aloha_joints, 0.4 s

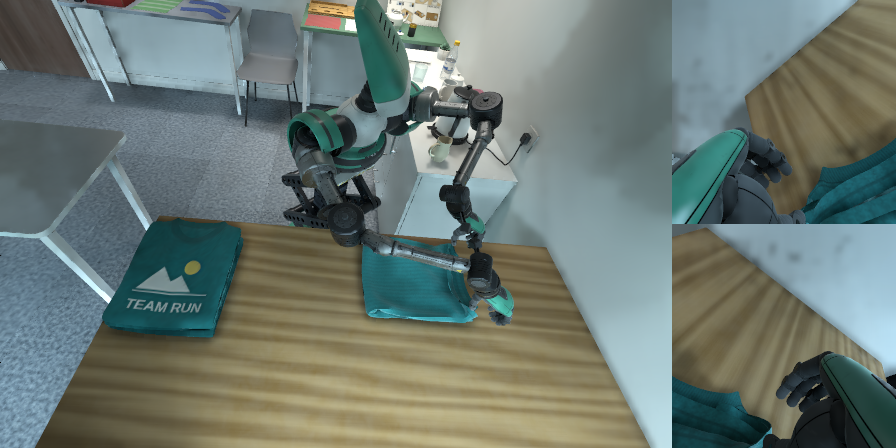R joints 92 24 -68 55 80 -63 -15, 719 -107 74, -1 -1 -100, 75 66 -1, 37, tips 15 21 124, 21 73 125, 4 73 125, -12 74 122, -28 76 109. L joints 125 16 -115 96 78 -90 125, 553 49 73, 0 -1 -100, -69 -72 0, 38, tips 15 -21 124, 21 -73 126, 4 -73 125, -13 -73 122, -28 -76 110. Torso joints 165. Base. Camera 667 -714 829, -43 49 -76, 66 74 10
[2.183, 0.272, -2.008, 1.678, 1.365, -1.566, 2.176, 0.39, 0.015, -0.021, 0.124, 0.021, -0.073, 0.126, 0.004, -0.073, 0.125, -0.013, -0.073, 0.122, -0.028, -0.076, 0.110, 1.612, 0.413, -1.188, 0.960, 1.402, -1.098, -0.259, 0.39, 0.015, 0.021, 0.124, 0.021, 0.073, 0.125, 0.004, 0.073, 0.125, -0.012, 0.074, 0.122, -0.028, 0.076, 0.109, 0.165, 0.000, 0.000, 0.000]

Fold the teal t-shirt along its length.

[2.193, 0.283, -2.022, 1.674, 1.339, -1.569, 2.161, 0.41, 0.015, -0.020, 0.124, 0.021, -0.073, 0.126, 0.004, -0.073, 0.125, -0.013, -0.074, 0.122, -0.028, -0.077, 0.110, 1.605, 0.398, -1.177, 0.955, 1.381, -1.041, -0.233, 0.41, 0.015, 0.020, 0.124, 0.021, 0.074, 0.125, 0.004, 0.073, 0.125, -0.012, 0.074, 0.122, -0.028, 0.076, 0.109, 0.165, 0.000, 0.000, 0.000]
